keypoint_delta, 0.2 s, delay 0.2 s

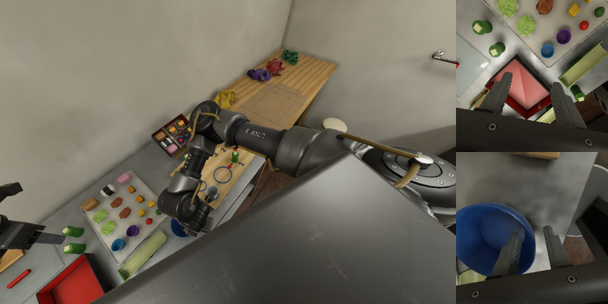R -122 675 108, -12 99 3, 96 12 -26, 32. L -475 457 42, 0 100 0, 99 0 -10, 54. Base. Camera 712, 0 82 57, 100 0 0

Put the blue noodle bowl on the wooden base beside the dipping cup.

R500500500530504492469496508 L500500500 B500500500
